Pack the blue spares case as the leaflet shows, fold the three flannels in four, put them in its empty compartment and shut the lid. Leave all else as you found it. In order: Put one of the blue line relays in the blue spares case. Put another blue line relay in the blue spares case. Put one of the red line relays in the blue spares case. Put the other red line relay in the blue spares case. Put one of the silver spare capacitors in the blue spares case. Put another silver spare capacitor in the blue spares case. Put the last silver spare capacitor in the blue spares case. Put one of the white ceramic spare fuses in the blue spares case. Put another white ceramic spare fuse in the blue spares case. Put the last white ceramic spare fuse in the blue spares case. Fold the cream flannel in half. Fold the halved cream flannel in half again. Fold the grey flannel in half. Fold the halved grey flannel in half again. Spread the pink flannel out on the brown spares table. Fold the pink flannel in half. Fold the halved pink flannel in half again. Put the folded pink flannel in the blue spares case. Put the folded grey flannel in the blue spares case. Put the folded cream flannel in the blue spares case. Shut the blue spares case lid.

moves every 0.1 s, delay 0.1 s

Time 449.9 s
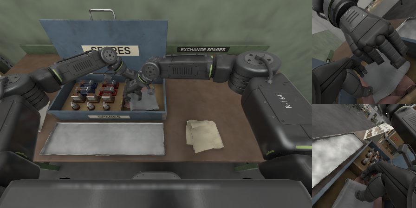C555 R474611335500600500400500501033t513516605i520562605m505562605r492534556l482533550e566552311 L473616357500600500400500501033t513483604i520438605m505438605r491466555l482467550e407563300 E500555

R531466492500502500500e532478492 L500479499
R540476489500505500500 L500478499
R547484486500506500500 L500478498
R550489486499506500500 L500478497e499488501
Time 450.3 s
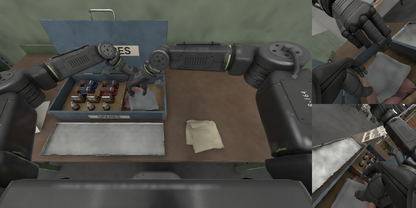C555 R484601333500600501400500504033t513516605i520562605m505562605r492534556l482533550e578546308 L472610357500600500400500501033t513483604i520438605m505438605r491466555l482467550e406560300 E500555

R551491486499506500500 L499479495500499500500
R551492486499506500500 L497480495500498500500
R551492486500506499500 L497482493499495500500
R551492485500506499500e543497470 L497483493500493500500
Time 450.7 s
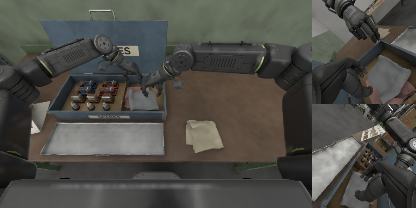C555 R498598329499600500401499510033t513516605i520562605m505562605r492534556l482533550e590545302 L472604356500600500400500500033t513483604i520438605m505438605r491466555l482467550e404557299 E500555

R551492485500506499500e541495467 L497485492500491500500
R551494485499506500500 L496486491500491500500
R551496485499506500500 L496487491500490500500
R551499484499506500500 L495487490500490500500
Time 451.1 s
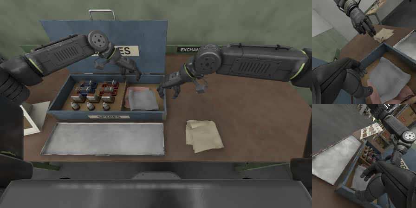C555 R515595325500600501401500517033t513516605i520562605m505562605r492534556l482533550e605543291 L471599354500600500400500491033t513483604i520438605m505438605r491466555l482467550e400554297 E500555

R550501484500507499500 L495487490500490500500
R550503483500507499500 L495487489500491500500
R550504483500508499500 L495488489499491500500
R549504484499507500500 L495488489500491500500e490489490
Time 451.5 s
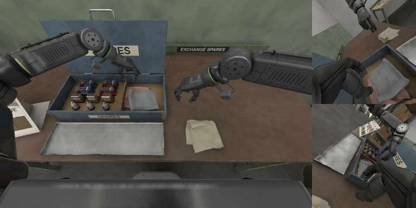C555 R531595320500600501403500524033t513516605i520562605m505562605r492534556l482533550e617545277 L469595351500600500402500480033t513483604i520438605m505438605r491466555l482467550e396552293 E500555

R545503485499507500500e521506454 L496489491500491500500
R539503487499506500500e516504460 L496490492500492500500
R530502489500505499500 L496492494500494500500
R522502492 L497494495500496500500
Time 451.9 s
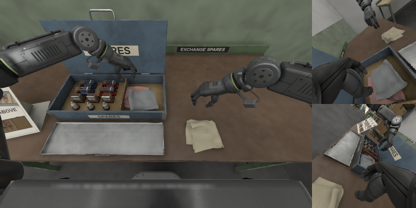C555 R546596315499600500405499532033t513516605i520562605m505562605r492534556l482533550e625548261 L468591348500600500405500470033t513483604i520438605m505438605r491466555l482467550e393548290 E500555

R513501495500502499500
hold
hold
hold
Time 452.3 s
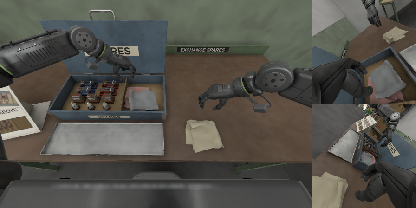C555 R552597313500600500406500535033t513516605i520562605m505562605r492534556l482533550e627549255 L467590347500600500406500467033t513483604i520438605m505438605r491466555l482467550e392548289 E500555

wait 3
R499499499 L499499499
hold
hold
R499499500 B496497500
B487491500
L500499497 B475483500
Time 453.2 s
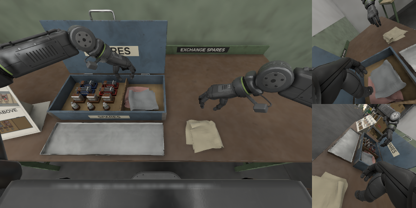C555 R552597313500600500406500535033t513516605i520562605m505562605r492534556l482533550e628549253 L467591347500600500406500467033t513483604i520438605m505438605r491466555l482467550e393548287 E500555

B469478499
B472480499
L502499498500500500500 B484489499
hold
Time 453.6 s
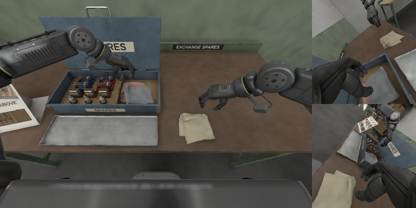C555 R552597314500600501406500535033t513516605i520562605m505562605r492534556l482533550e626549256 L466590347500600501406500467033t513483604i520438605m505438605r491466555l482467550e391548290 E500555

hold
hold
hold
hold
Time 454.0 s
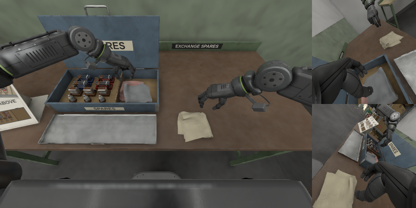C555 R552597313500600500406501535033t513516605i520562605m505562605r492534556l482533550e628549254 L467591347501600499406500467033t513483604i520438605m505438605r491466555l482467550e392548288 E500555

hold
hold
hold
hold
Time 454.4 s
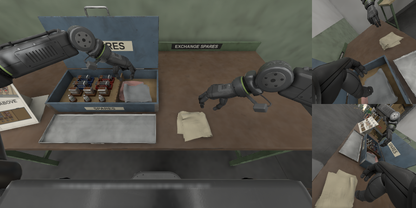C555 R552597314500600500406500535033t513516605i520562605m505562605r492534556l482533550e626549256 L467590347500600500406500467033t513483604i520438605m505438605r491466555l482467550e391548289 E500555

hold
hold
R501500500500502500500 L505500497500497500500t500505500i500495500m500495500
R502502502499504500500 L510501495499494499500t500506500i500494500m500494500
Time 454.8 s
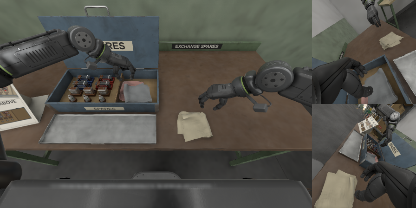C555 R552597314500600500406500535033t513516605i520562605m505562605r492534556l482533550e627549255 L467590347500600500406500467033t513483604i520438605m505438605r491466555l482467550e391548289 E500555

R503504504498507501500 L519502493499489498500
R505505505497510501500 L525502490498485498500
R506505507497512502500 L532503488498482498500
R507506508497513501500 L535503486497479498500
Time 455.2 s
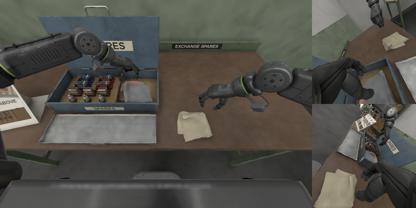C555 R553598315499600498409500541033t513516605i520562605m505562605r492534556l482533550e627550255 L472591345502600499409501458044t513489604i520432605m505433605r491466555l482467550e392547290 E500555

R507507509497514501500 L538504486497478497500
R507507509496515501500 L538503486497477497500e519492516
R508507509496515502500 L538504486497477496500e521493517
R508507508496515502500 L538503485498477496500e526495519
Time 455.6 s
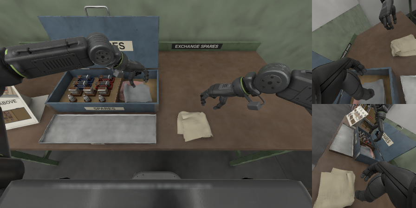C555 R555601318497600494416501555033t513516605i520562605m505562605r492534556l482533550e627550255 L484593341504600496422501437044t513489604i520432605m505432605r491466555l482467550e397545294 E500555

R508507508497515502500 L538504485497477496500e529496520
R507506508497515501500 L538504485497477497500e531499521
R506505508497515501500 L537504486497477497500
R505504507497515501500 L537506487497478497500
